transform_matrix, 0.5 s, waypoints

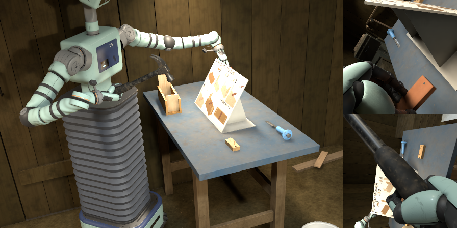R 320 -279 380, -3 95 32, 72 24 -65, 0, tips 33 56 80, 18 29 62, -2 29 60. L 497 587 166, 14 6 -99, -74 67 -6, 20, tips 12 -22 104, 18 -54 105, 3 -54 105. Base. Camera 1242 -1621 973, -41 81 -42, 90 42 -8
right matrix: 0.689 0.724 -0.029 0.320 -0.215 0.243 0.946 -0.279 0.692 -0.645 0.323 0.380; gripper: 0.000; thumb: 0.033 0.056 0.080; index: 0.018 0.029 0.062; middle: -0.002 0.029 0.060
left matrix: -0.662 -0.736 0.141 0.497 -0.735 0.675 0.064 0.587 -0.142 -0.062 -0.988 0.166; gripper: 0.020; thumb: 0.012 -0.022 0.104; index: 0.018 -0.054 0.105; middle: 0.003 -0.054 0.105
base: 0.000 0.000 0.000

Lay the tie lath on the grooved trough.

right matrix: 0.666 0.745 -0.041 0.321 -0.207 0.237 0.949 -0.279 0.717 -0.623 0.312 0.381; thumb: 0.030 0.062 0.075; index: 0.017 0.028 0.053; middle: -0.003 0.030 0.051
left matrix: -0.662 -0.736 0.141 0.498 -0.736 0.674 0.063 0.587 -0.141 -0.062 -0.988 0.166; gripper: 0.005; thumb: 0.013 -0.039 0.099; index: 0.017 -0.044 0.102; middle: 0.004 -0.048 0.102
base: 0.041 -0.074 0.204
